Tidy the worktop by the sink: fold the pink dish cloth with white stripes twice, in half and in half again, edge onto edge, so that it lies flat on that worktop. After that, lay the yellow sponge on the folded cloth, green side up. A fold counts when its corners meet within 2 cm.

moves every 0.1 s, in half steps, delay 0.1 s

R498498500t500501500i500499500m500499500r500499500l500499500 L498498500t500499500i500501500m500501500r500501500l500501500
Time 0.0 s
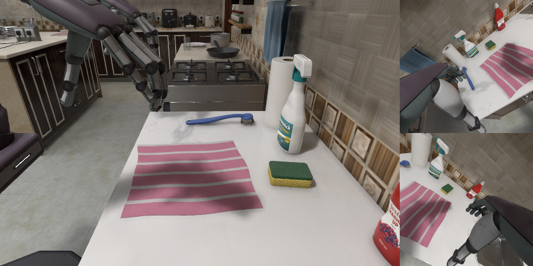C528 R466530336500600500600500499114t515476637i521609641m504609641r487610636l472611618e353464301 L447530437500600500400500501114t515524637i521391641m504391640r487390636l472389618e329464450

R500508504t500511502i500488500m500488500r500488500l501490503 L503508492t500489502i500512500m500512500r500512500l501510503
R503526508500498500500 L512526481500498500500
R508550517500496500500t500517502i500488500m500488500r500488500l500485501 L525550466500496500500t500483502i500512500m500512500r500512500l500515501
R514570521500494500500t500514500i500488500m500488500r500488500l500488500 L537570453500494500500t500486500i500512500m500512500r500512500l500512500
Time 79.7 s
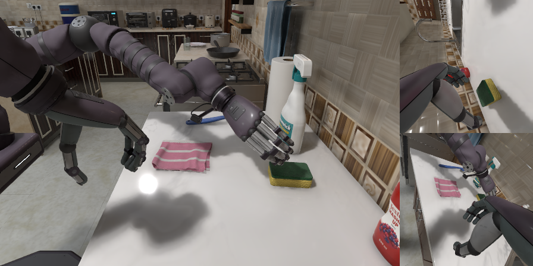C528 R458560335500600500577500564060t515505639i521580641m504579640r487580636l473583621e359472284 L542576376579561507491500600088t515509639i521407640m504407641r487406636l472404621e418519440

L550536487
L553544489
L543546492
L529546495
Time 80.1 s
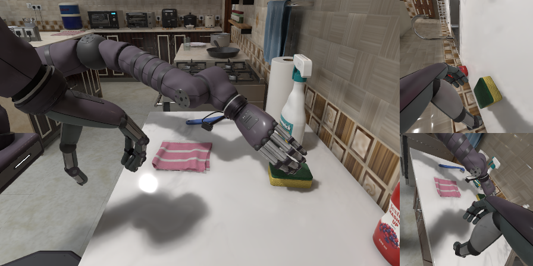C528 R458560335500600500577500564060t515505639i521580641m504579640r487580636l473583621e359472284 L550581374578562507491500600088t515509639i521407640m504407641r487406636l472404621e422530436

L514544497
L504542498
L500540500
L498538502
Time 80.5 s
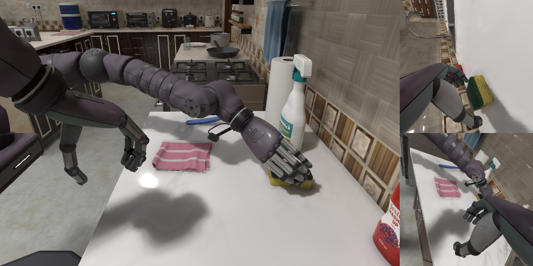C528 R458560335500600500577500564060t515505639i521580641m504579640r487580636l473583621e359472284 L553589373579561507491500600088t515509639i521407640m504407641r487406636l472404621e424539431

L496526502
hold
L496502500
hold
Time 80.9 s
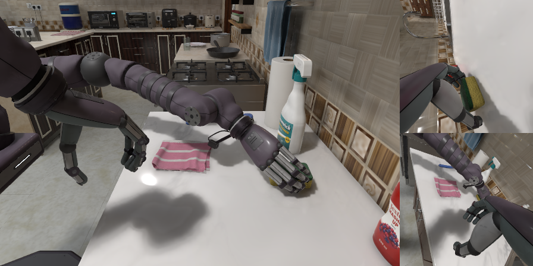C528 R458560335500600500577500564060t515505639i521580641m504579640r487580636l473583621e359472284 L553593374579561507491500600088t515509639i521407640m504407641r487406636l472404621e424541431

hold
Lt500487500i500513500m500512500r500512500l500512500
hold
Lt500488500i500512500m500512500r500512500l500512500
Lt500497500i499500500m500500499r500506500l500506500
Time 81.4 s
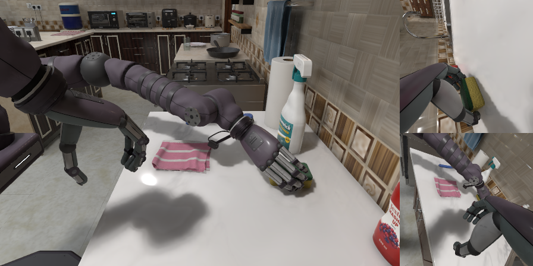C528 R458560335500600500577500564060t515505639i521580641m504579640r487580636l473583621e359472284 L553594373579561507491500600066t515498640i521418640m504417641r487417636l472415621e424541431

Lt500496500i500502500m500501499r500505500l500505500
Lt500492500i500504499m500502499
Lt500491500i500506500m500504500
Lt500491500i500506500m500504500r500503500l500502500
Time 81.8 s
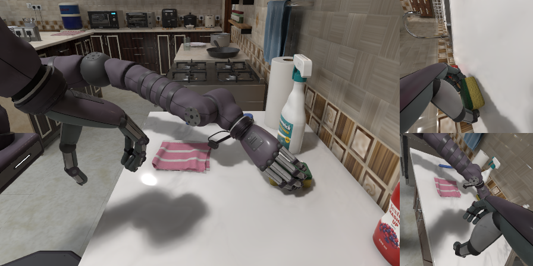C528 R458560335500600500577500564060t515505639i521580641m504579640r487580636l473583621e359472284 L553594373579561507491500600060t515494640i521421640m504419640r487422636l473420621e424541431

L496486502t500492500i500506500m500504500r500504500l500503500
L496468502t500492500m500504500r500504500l500503500
L490448503i500505499m500504499r500504500l500503500
L478436504t500493499i499505499m500504499l500503500e493456527
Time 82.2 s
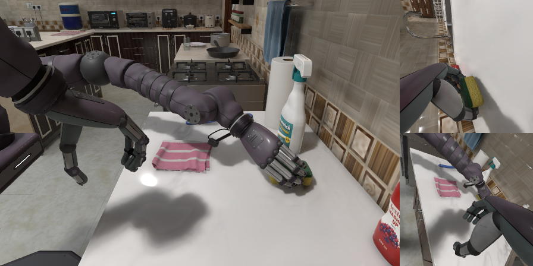C528 R458560335500600500577500564060t515505639i521580641m504579640r487580636l473583621e359472284 L553590374579561507491500600052t516490640i521424640m504422640r487426636l473424621e424539431

L463432508t500493499i499506499m500504499r500503500
L449436511t500493499m500504500l500502500
L445444513m500504500r500503500l500502500
L450458513t500495500r500503500l500502500
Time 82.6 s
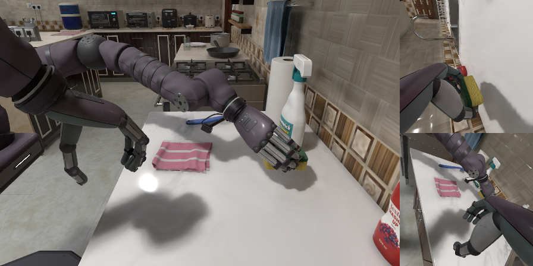C528 R458560335500600500577500564060t515505639i521580641m504579640r487580636l473583621e359472284 L547580374579561507491500600048t516488639i520426640m504424640r487428636l473426621e422530437

L465472511t499498500i500503500r500503500l500502500
L479484506t499499500
Lm500503500r500503499l500502500
Lt499498500
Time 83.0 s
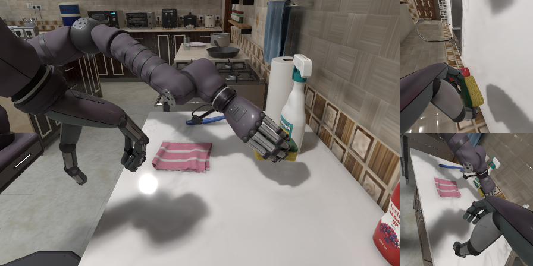C528 R458560335500600500577500564060t515505639i521580641m504579640r487580636l473583621e359472284 L542576376579561507491500600050t516490640i521427641m504425640r487430636l473428621e418519441

Lt499498500i500502500m500502500
hold
Lt500498500
hold
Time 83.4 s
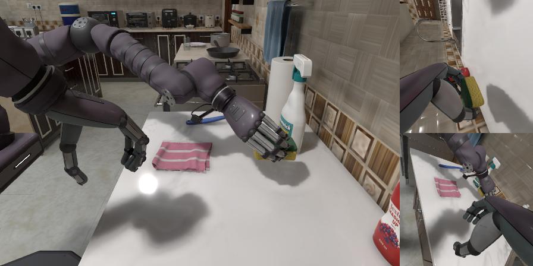C528 R458560335500600500577500564060t515505639i521580641m504579640r487580636l473583621e359472284 L542576376579561507491500600051t515491640i521426641m504425641r487432636l473429621e418519441

L496498500
L496496500
Lt499498500
hold
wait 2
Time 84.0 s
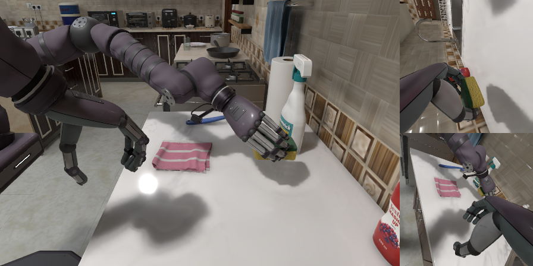C528 R458560335500600500577500564060t515505639i521580641m504579640r487580636l473583621e359472284 L542576376579561507491500600052t516492640i521426641m504425641r487432636l473429621e418519441

L475498512500504500500
L450500523500510500500
L416500538500514500500
L393500546498518500500
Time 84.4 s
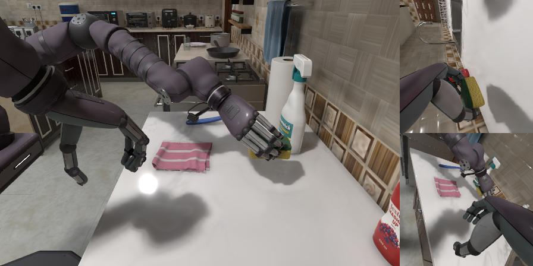C528 R458560335500600500577500564060t515505639i521580641m504579640r487580636l473583621e359472284 L538576378579561505494500600052t515492640i521426641m504425641r487432636l473429621e416517444

L376500554500520502500
L368502557500522502500
L366502557500524502500
L366502557500524500500
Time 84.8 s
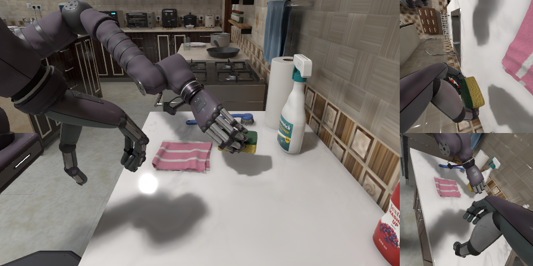C528 R458560335500600500577500564060t515505639i521580641m504579640r487580636l473583621e359472284 L516576387578562495507500600052t515492640i521426641m504425641r487432636l473430621e403509465

L366500557500524500500
L370500558500524500500
L383506551500522500500
L403512545500520500500
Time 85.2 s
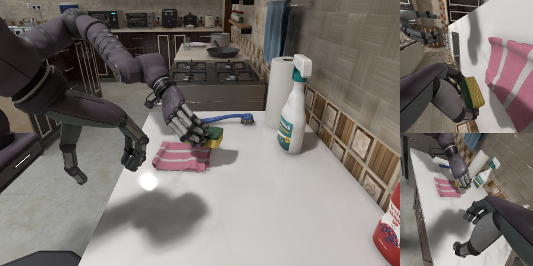C528 R458560335500600500577500564060t515505639i521580641m504579640r487580636l473583621e359472284 L495577396577562484520500598052t515492640i521426641m504425641r487432636l473430621e389517486

L429526531500514500500
L452536519
L473546509
L485552505
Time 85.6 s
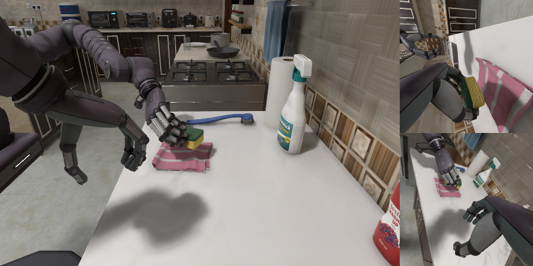C528 R458560335500600500577500564060t515505639i521580641m504579640r487580636l473583621e359472284 L485583400576561480526500597052t515492640i521426641m504425641r487432636l473430621e382523493

L494554501e508530505
L496548500e510526501
L498532500e508520501
Le506510499
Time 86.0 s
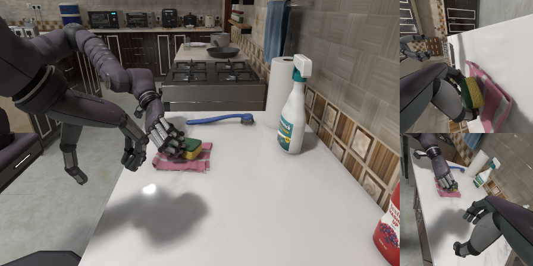C528 R458560335500600500577500564060t515505639i521580641m504579640r487580636l473583621e359472284 L485590401576562480526500597052t515492640i521426641m504425641r487432636l473430621e383526493

L498504500
hold
hold
L498498500
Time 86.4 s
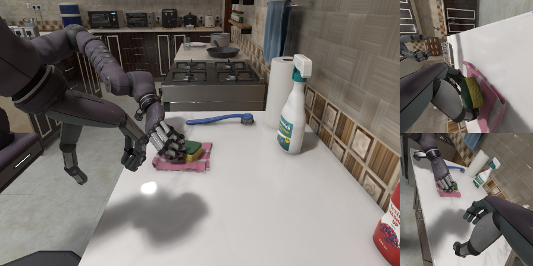C528 R458560335500600500577500564060t515505639i521580641m504579640r487580636l473583621e359472284 L485592401576562480526500597052t515492640i521426641m504425641r487432636l473430621e384527493

Lt500499500i500501500m500501500r500499500l500498500
Lt500504500i500495500m500495500r500491501l500491501
Lt500509500i500489500m500490500r500483501l500486500
Lt499510499i500488499m500489499r500482500l500486500
Lt499508499i500491499m500492499l500488499
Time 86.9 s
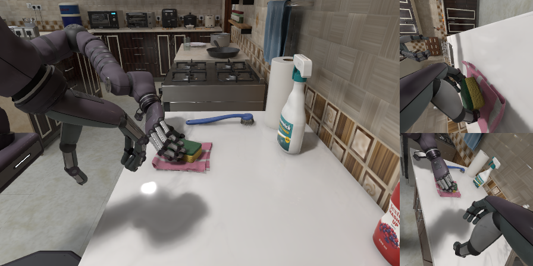C528 R458560335500600500577500564060t515505639i521580641m504579640r487580636l473583621e359472284 L485592401576562480526500597066t516499640i521418641m504417641r487420637l473419621e384527493

Lt500503500i500496500m500497500
hold
hold
L498486500
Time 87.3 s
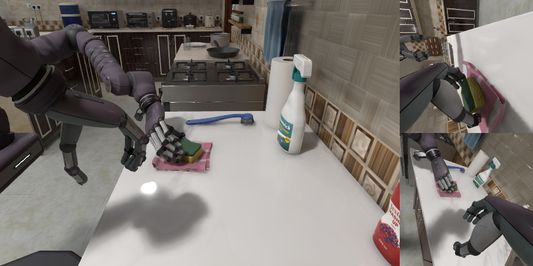C528 R458560335500600500577500564060t515505639i521580641m504579640r487580636l473583621e359472284 L485592401576562480526500597077t515504640i521412641m504412641r487412636l473409621e384527493

L498466500
L496440502
L493420505
L488412517501500508500
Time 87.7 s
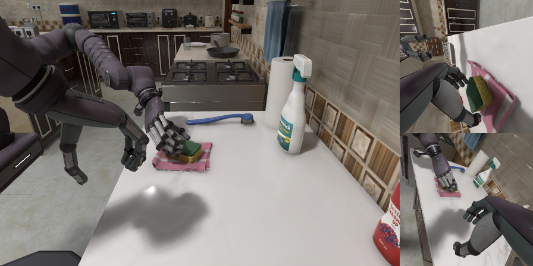C528 R458560335500600500577500564060t515505639i521580641m504579640r487580636l473583621e359472284 L485584401576562480526500597077t515504640i521412641m504413641r487412636l473409620e382525494

L481408534504500520500
L471408549509500533500
L464408559510502539500
L460412562510500541500
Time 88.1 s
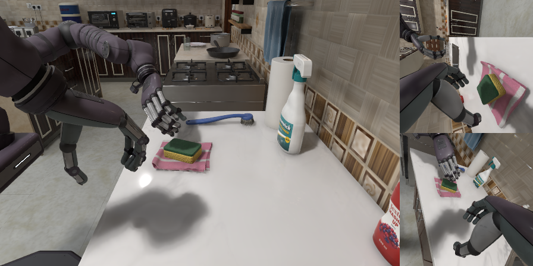C528 R458560335500600500577500564060t515505639i521580641m504579640r487580636l473583621e359472284 L481572407568571482526500597077t515504640i521412641m504413641r487412636l473409620e379524496

L460418562510500539500
L464430557511500535500
L471444545507500529500
L481460530506500521500
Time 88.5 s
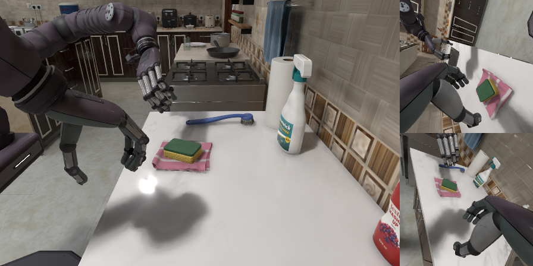C528 R458560335500600500577500564060t515505639i521580641m504579640r487580636l473583621e359472284 L475560417552584486526500597077t515504640i521412641m504413641r487412636l473409620e376519495

hold
hold
hold
hold
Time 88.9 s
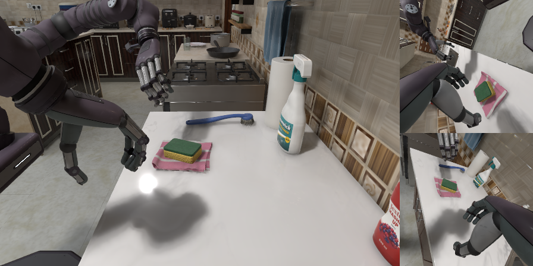C528 R458560335500600500577500564060t515505639i521580641m504579640r487580636l473583621e359472284 L473557420546588487526500597077t515504640i521412641m504413641r487412636l473409620e376516494

hold
hold
hold
L500500500
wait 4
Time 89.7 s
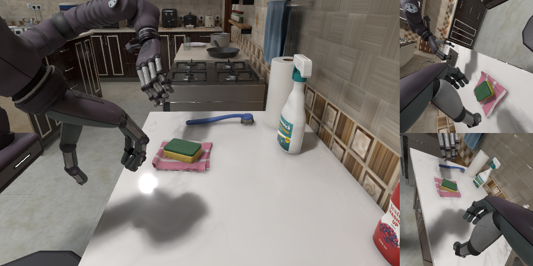C528 R458560335500600500577500564060t515505639i521580641m504579640r487580636l473583621e359472284 L473557420546588488526500597077t515504640i521412641m504413641r487412636l473409620e376516494

hold
hold
hold
hold
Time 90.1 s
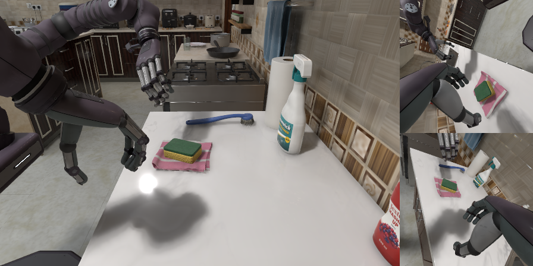C528 R458560335500600500577500564060t515505639i521580641m504579640r487580636l473583621e359472284 L473557420546588488526500597077t515504640i521412641m504413641r487412636l473409620e376516494

hold
hold
hold
hold
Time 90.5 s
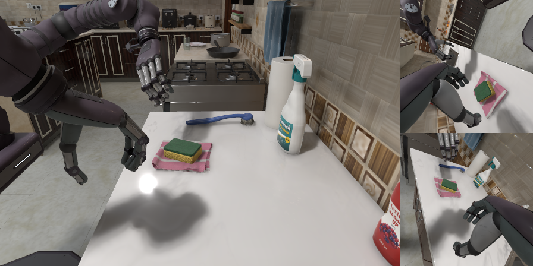C528 R458560335500600500577500564060t515505639i521580641m504579640r487580636l473583621e359472284 L473557420546588488526500597077t515504640i521412641m504413641r487412636l473409620e376516494

done
